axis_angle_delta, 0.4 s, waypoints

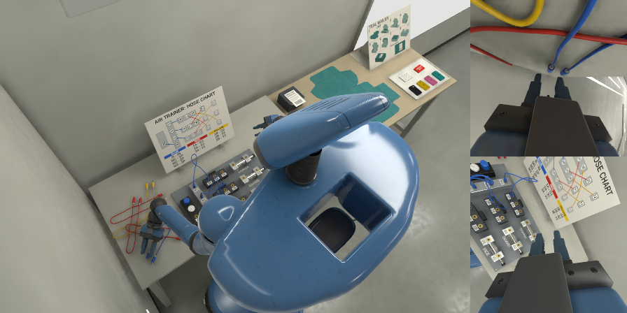R 434 -279 342, 60 30 -74, 79 -37 50, 22. L 394 399 39, -41 67 -62, -85 -53 0, 30. Base. Camera -169 431 1586, 38 -37 -85, -65 -76 4

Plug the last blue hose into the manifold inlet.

right position: 0.1 0.0 -0.1
left position: 0.0 0.0 -0.8; rotation: 0.85 0.53 0.05 5.0; gripper: 2.4
base: 0.0 0.1 0.0
